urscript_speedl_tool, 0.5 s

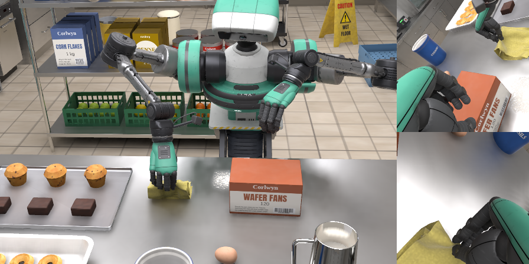R -110 810 1154, -3 98 19, 9 19 -98, 0, tips 14 37 125, 21 51 126, 4 49 125, -13 47 121, -28 49 109. L 185 672 1243, -11 99 -9, 73 14 67, 20, tips 15 -29 124, 21 -64 125, 4 -65 126, -13 -64 122, -27 -67 109. Camera 872, -2 48 88, 100 4 0

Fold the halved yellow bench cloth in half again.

speedl(in_tool([0.001, 0.090, 0.031, 0.14, 0.00, 0.01]), a=5) # right
rq_move(255) # right
set_thumb([0.000, 0.000, 0.000]) # right
set_index([0.000, 0.000, 0.000]) # right
set_middle([0.000, 0.000, 0.000]) # right
set_ring([0.000, 0.000, 0.000]) # right
set_little([0.000, 0.000, 0.000]) # right
speedl(in_tool([0.000, 0.000, 0.000, 0.00, 0.00, 0.00]), a=5) # left
rq_move(202) # left
set_thumb([0.000, 0.000, 0.000]) # left
set_index([0.000, 0.000, 0.000]) # left
set_middle([0.000, 0.000, 0.000]) # left
set_ring([0.000, 0.000, 0.000]) # left
set_little([0.000, 0.000, 0.000]) # left
